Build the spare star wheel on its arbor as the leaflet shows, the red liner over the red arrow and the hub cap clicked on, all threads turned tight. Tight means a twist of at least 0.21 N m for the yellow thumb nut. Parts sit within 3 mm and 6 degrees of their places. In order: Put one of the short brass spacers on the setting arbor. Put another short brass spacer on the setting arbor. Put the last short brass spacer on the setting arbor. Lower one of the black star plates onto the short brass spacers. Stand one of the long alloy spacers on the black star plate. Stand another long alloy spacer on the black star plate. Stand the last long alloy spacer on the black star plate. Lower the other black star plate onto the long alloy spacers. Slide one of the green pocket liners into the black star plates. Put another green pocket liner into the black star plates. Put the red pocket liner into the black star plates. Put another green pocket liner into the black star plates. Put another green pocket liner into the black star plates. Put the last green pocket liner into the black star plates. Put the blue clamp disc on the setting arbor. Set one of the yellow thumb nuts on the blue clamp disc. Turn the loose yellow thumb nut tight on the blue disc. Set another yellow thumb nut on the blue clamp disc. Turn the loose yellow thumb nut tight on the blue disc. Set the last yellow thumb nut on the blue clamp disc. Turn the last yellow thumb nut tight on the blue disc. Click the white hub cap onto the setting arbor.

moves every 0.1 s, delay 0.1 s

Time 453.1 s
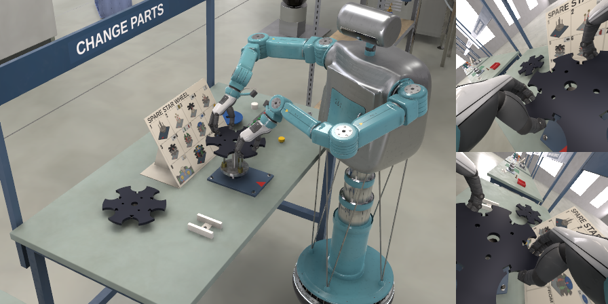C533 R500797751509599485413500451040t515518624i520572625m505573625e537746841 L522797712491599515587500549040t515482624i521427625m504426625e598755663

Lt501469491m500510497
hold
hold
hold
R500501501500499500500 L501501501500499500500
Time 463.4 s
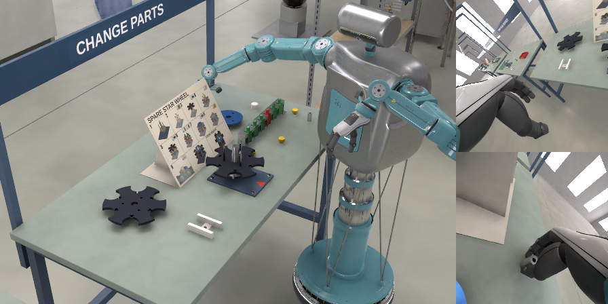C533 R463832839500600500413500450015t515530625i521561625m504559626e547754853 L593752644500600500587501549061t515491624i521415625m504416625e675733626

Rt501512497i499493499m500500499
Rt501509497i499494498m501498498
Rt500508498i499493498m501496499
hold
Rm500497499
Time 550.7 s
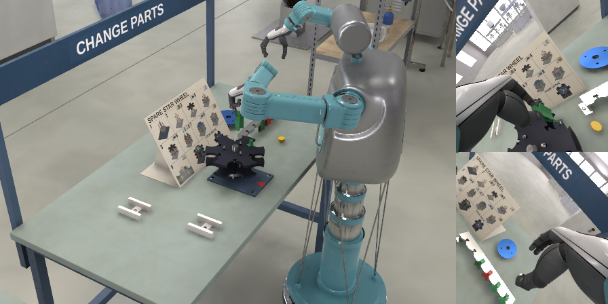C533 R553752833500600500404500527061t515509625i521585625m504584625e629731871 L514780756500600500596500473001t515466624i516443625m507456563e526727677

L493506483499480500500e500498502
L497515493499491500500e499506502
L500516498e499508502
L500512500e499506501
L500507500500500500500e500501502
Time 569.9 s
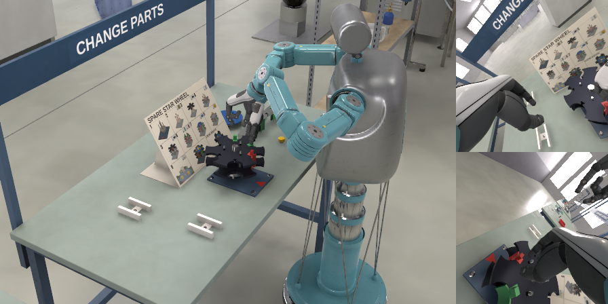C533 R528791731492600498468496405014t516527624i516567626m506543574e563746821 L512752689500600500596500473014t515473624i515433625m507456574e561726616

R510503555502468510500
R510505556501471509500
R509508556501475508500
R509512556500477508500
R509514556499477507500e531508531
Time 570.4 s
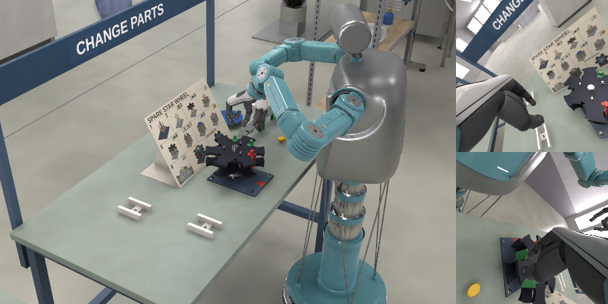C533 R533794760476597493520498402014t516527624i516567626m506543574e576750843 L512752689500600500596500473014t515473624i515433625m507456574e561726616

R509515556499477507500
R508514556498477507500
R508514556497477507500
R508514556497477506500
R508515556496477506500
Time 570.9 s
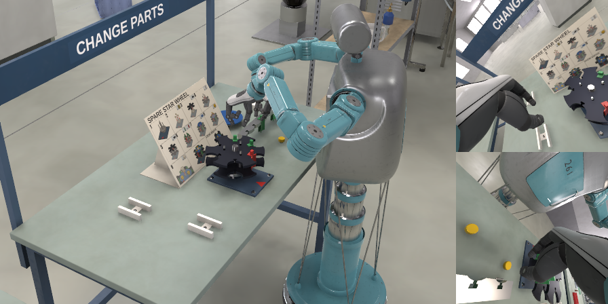C533 R537800789469592476559499419014t516527624i516567626m506543574e592754856 L512752689500600500596500473014t515473624i515433625m507456574e561726616

R508515556496477506500e514501508
R507513553496479505500e509499505
R506510542496483504500e504500502
R504508529497488502500e500501500
R501505515
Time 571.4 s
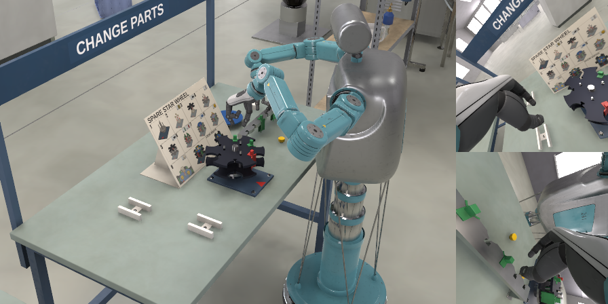C533 R541806814473586458584500445014t516527624i516567626m506543574e599756860 L512752689500600500596500473014t515473624i515433625m507456574e561726616

R500502504501498500500
hold
hold
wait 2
R499500500
R499501501
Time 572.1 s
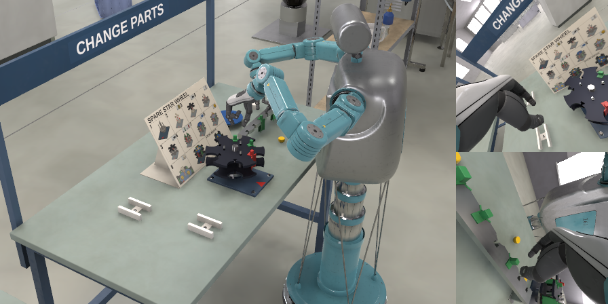C533 R542807816474587457586500448014t516527624i516567626m506543574e599756860 L512752689500600500596500473014t515473624i515433625m507456574e561726616

R499501501
hold
hold
R500503499
R500508499
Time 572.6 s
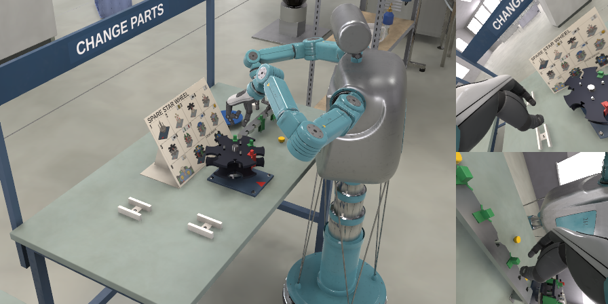C533 R541807817474587457586500448014t516527624i516567626m506543574e599756860 L512752689500600500596500473014t515473624i515433625m507456574e561726616

R500515499
R500518499
R500516499
R499511499
R500506500
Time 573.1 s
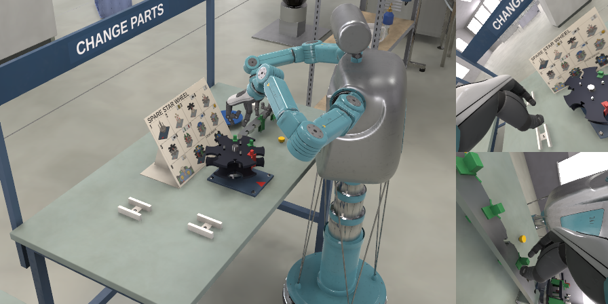C533 R541815816474587457586500448014t516527624i516567626m506543574e598759858 L512752689500600500596500473014t515473624i515433625m507456574e561726616

hold
hold
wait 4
R500499500
hold
hold
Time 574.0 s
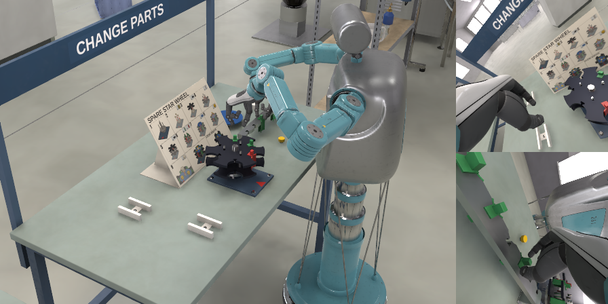C533 R541816816474587457586500448014t516527624i516567626m506543574e598760858 L512752689500600500596500473014t515473624i515433625m507456574e561726616

hold
Rt499505500i500494500
hold
Rt500505500i500493500
Rt500505500i500493500
Rt500504500i501493500
Rt500504500i501493500
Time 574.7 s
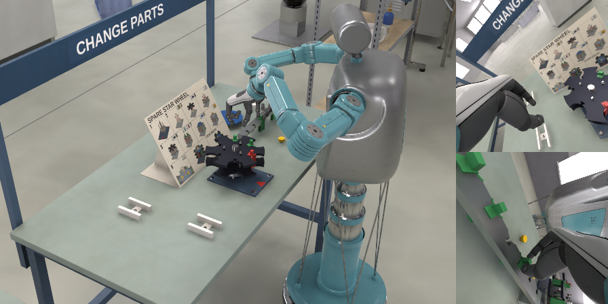C533 R541815816474587457586500448004t515533624i516559626m506543574e598759858 L512752689500600500596500473014t515473624i515433625m507456574e561726616

Rt500505500i500498499
Rt500505498i501491497
Rt502516494i504480492m500500498
Rt503527488i506472486m500500497
Rt503530486i504471484m500500497
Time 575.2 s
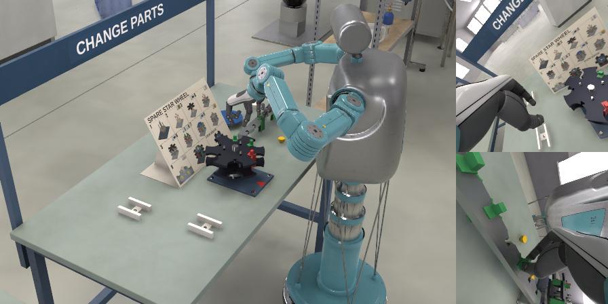C533 R542815816474587457586500448000t515535625i518554626m506543573e598759858 L512752689500600500596500473014t515473624i515433625m507456574e561726616

Rm500500497
Rm500500497
Rt504527488m500500497
Rm500500497
hold
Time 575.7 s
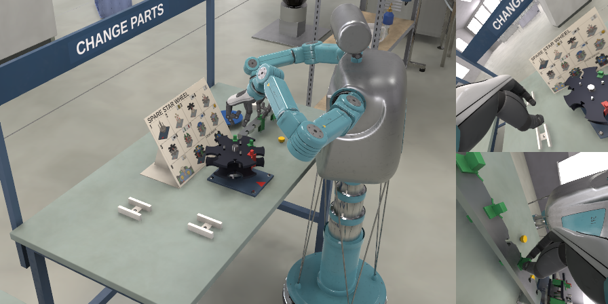C533 R541816816474587457586500448000t515537624i517555626m506543568e598760858 L512752689500600500596500473014t515473624i515433625m507456574e561726616

R500494500m500500497
R500483500
R500468500
R500454500m500501498e501480507
R498448495e498477505
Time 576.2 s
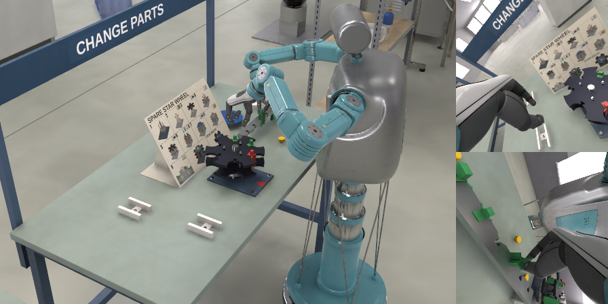C533 R541806816474587457585500448000t515537624i517555626m506543565e599757859 L512752689500600500596500473014t515473624i515433625m507456574e561726616

R496449487
R494452478
R492456470
R490462463500502500500
R489469459500507500500e482488490
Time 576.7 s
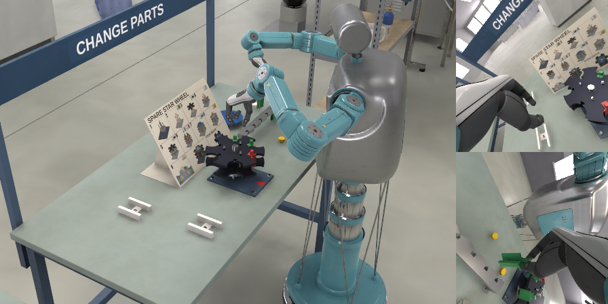C533 R538780806474587458585500448000t515537624i517555626m506544563e594747859 L512752689500600500596500473014t515473624i515433625m507456574e561726616

R488478455499513500500e485490491
R487488450499520500500e490496493
R487495447499523500500e489497492
R486499445499524501500
R486502445500522501500
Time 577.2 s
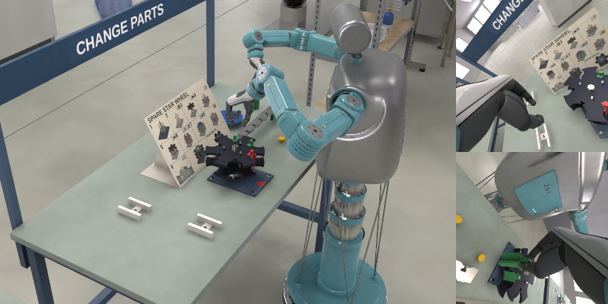C533 R531772780462587468566500424000t515537624i517555626m506544563e586743854 L512752689500600500596500473014t515473624i515433625m507456574e560726616

R486504444499519500500
R485505444499517500500e475493474
R485505445499517501500
R485505445500516501500
R485506445500515501500
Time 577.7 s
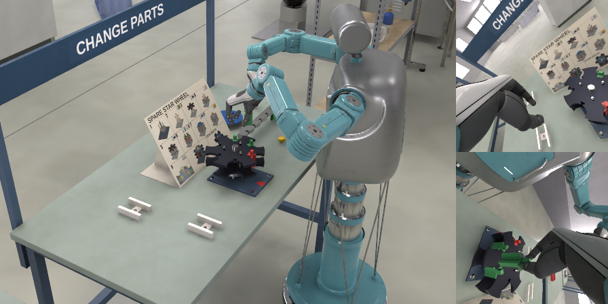C533 R523774751454587482537500407000t515537624i517555626m506544563e574740842 L512752689500600500596500473014t515473624i515433625m507456574e560726616

R484505444500515501500
R484505445500516501500e478487453
R484505445500516501500e481488449
R484506445499516501500e484492444
R487510455499513501500
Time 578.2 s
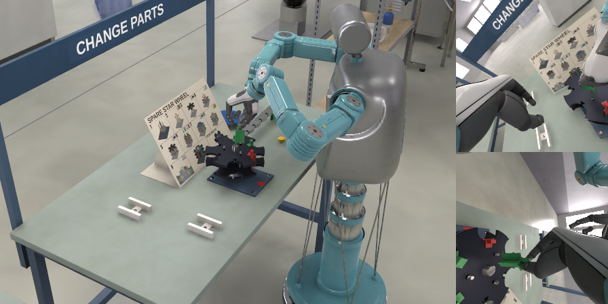C533 R515776723451587496510501400000t515537624i517555626m506544563e561734818 L512752689500600500596500473014t515473624i515433625m507456574e560726616

R492516474500507501500
R496519490500503501500t505527487m500501499
R498517498
R500512500
hold
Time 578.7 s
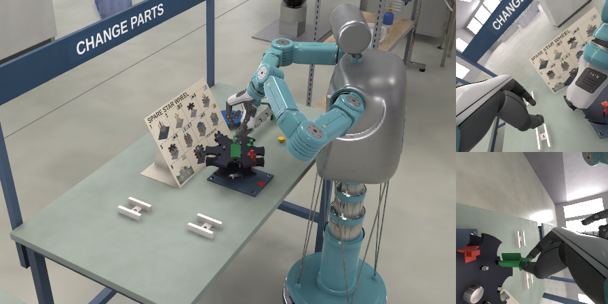C533 R512784713450587500500500400000t515536624i517555626m506545562e558737804 L512752689500600500596500473014t515473624i515433625m507456574e560726616

hold
hold
hold
R499501501498500498500
R498502501497500496500
R498504501497500497500
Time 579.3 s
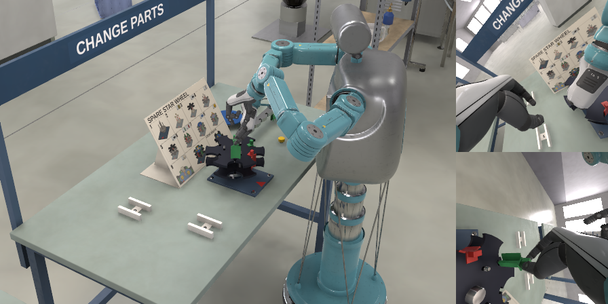C533 R512785713451587499500498400000t515537624i517555626m506545562e558738804 L512752689500600500596500473014t515473624i515433625m507456574e560726616

R499505500
R499506500
R500506500
R500506500
R500506500
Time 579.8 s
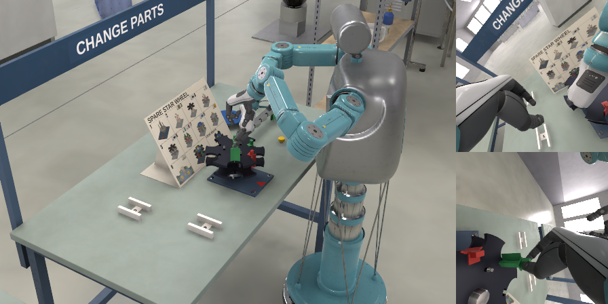C533 R511788713453588497500497400000t515537624i517555626m506545562e558740805 L512752689500600500596500473014t515473624i515433625m507456574e560726616

R500506500
R500505500
R500505500
R500506500
R501506500
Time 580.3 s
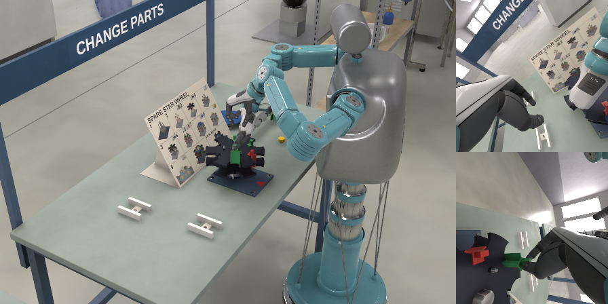C533 R511791713453588497500497400000t515537624i517555626m506545562e558742805 L512752689500600500596500473014t515473624i515433625m507456574e560726616

R501506500e501508500
R500506500e501510499
R499506500e501509499
R500506500e501507500
R500505500e501505500
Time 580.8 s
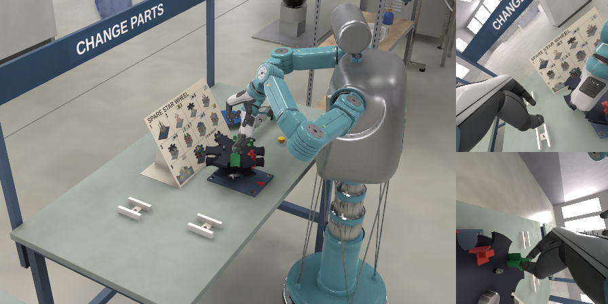C533 R511794713453588497500497400000t515537624i517555626m506545562e559746805 L512752689500600500596500473014t515473624i515433625m507456574e561726616

R500506500
R500506500
R500506500
R500506500
R500506500
